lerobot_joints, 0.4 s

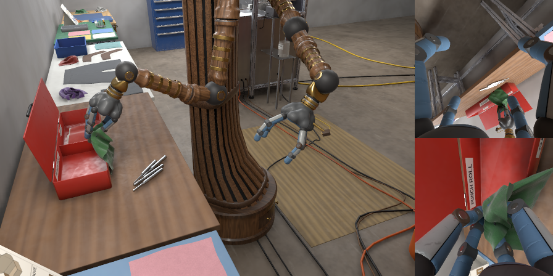R joints 89 9 31 112 -11 -82 -127, -257 -803 1021, -42 -46 -78, 90 -7 -44, 0, tips 0 -9 181, 17 -4 175, 4 8 182, -9 1 183. L joints -49 60 -34 26 65 -75 -170, 406 -547 991, -44 -40 -81, 70 -72 -2, 160, tips 0 89 179, 90 0 179, 0 -90 179, -90 0 179. Torso joints 530. Base. Camera 643 -1505 1599, -41 76 -51, 89 46 -3
{"right_j1.pos": 89.0, "right_j2.pos": 9.3, "right_j3.pos": 31.5, "right_j4.pos": 112.4, "right_j5.pos": -11.1, "right_j6.pos": -81.8, "right_j7.pos": -126.6, "right_grip.pos": 0, "right_thumb_x.pos": 0.0, "right_thumb_y.pos": -8.7, "right_thumb_z.pos": 181.0, "right_index_x.pos": 16.7, "right_index_y.pos": -3.6, "right_index_z.pos": 175.5, "right_middle_x.pos": 4.1, "right_middle_y.pos": 7.5, "right_middle_z.pos": 181.9, "right_ring_x.pos": -8.8, "right_ring_y.pos": 0.7, "right_ring_z.pos": 183.2, "left_j1.pos": -48.9, "left_j2.pos": 59.8, "left_j3.pos": -33.8, "left_j4.pos": 26.4, "left_j5.pos": 65.1, "left_j6.pos": -74.5, "left_j7.pos": -169.7, "left_grip.pos": 82, "left_thumb_x.pos": 0.0, "left_thumb_y.pos": 89.4, "left_thumb_z.pos": 178.5, "left_index_x.pos": 89.6, "left_index_y.pos": 0.1, "left_index_z.pos": 178.9, "left_middle_x.pos": 0.0, "left_middle_y.pos": -89.9, "left_middle_z.pos": 178.7, "left_ring_x.pos": -90.1, "left_ring_y.pos": 0.0, "left_ring_z.pos": 179.1, "t1.pos": 530.0, "forward.pos": 0.0, "left.pos": 0.0, "turn_left.pos": 0.0}

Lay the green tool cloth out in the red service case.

{"right_j1.pos": 91.5, "right_j2.pos": 13.8, "right_j3.pos": 32.0, "right_j4.pos": 104.7, "right_j5.pos": -11.6, "right_j6.pos": -79.2, "right_j7.pos": -129.3, "right_grip.pos": 0, "right_thumb_x.pos": 0.0, "right_thumb_y.pos": 18.8, "right_thumb_z.pos": 162.3, "right_index_x.pos": -6.8, "right_index_y.pos": -0.2, "right_index_z.pos": 159.8, "right_middle_x.pos": 0.2, "right_middle_y.pos": -30.1, "right_middle_z.pos": 154.2, "right_ring_x.pos": 34.1, "right_ring_y.pos": 0.3, "right_ring_z.pos": 154.2, "left_j1.pos": -48.9, "left_j2.pos": 59.8, "left_j3.pos": -33.8, "left_j4.pos": 26.2, "left_j5.pos": 65.1, "left_j6.pos": -74.5, "left_j7.pos": -169.8, "left_grip.pos": 82, "left_thumb_x.pos": 0.0, "left_thumb_y.pos": 89.6, "left_thumb_z.pos": 178.5, "left_index_x.pos": 90.2, "left_index_y.pos": 0.1, "left_index_z.pos": 178.4, "left_middle_x.pos": 0.0, "left_middle_y.pos": -89.4, "left_middle_z.pos": 178.5, "left_ring_x.pos": -90.2, "left_ring_y.pos": 0.0, "left_ring_z.pos": 178.5, "t1.pos": 530.4, "forward.pos": -0.1, "left.pos": 0.0, "turn_left.pos": 0.0}
